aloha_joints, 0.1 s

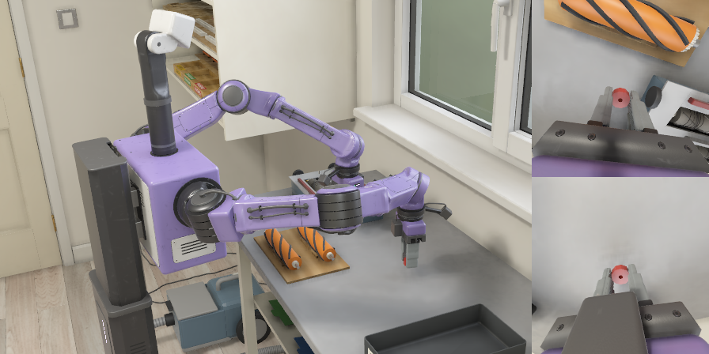R joints 106 48 62 83 -51 -91 -104, 572 -303 47, 0 0 -100, 32 95 -1, 27. L joints 123 -15 36 64 -4 -75 66, 545 -50 81, -1 1 -100, -1 100 1, 27. Torso joints 673. Base. Camera -382 -1545 964, 38 84 -40, 90 -44 -6
[2.144, -0.257, 0.623, 1.118, -0.076, -1.303, 1.148, 0.29, 1.846, 0.838, 1.083, 1.453, -0.884, -1.581, -1.807, 0.29, 0.673, 0.000, 0.000, 0.000]

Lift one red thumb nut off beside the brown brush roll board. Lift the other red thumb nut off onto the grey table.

[2.027, -0.263, 0.637, 1.103, -0.202, -1.212, 1.160, 0.25, 1.786, 0.831, 1.076, 1.440, -0.938, -1.504, -1.832, 0.25, 0.673, 0.000, 0.000, 0.000]
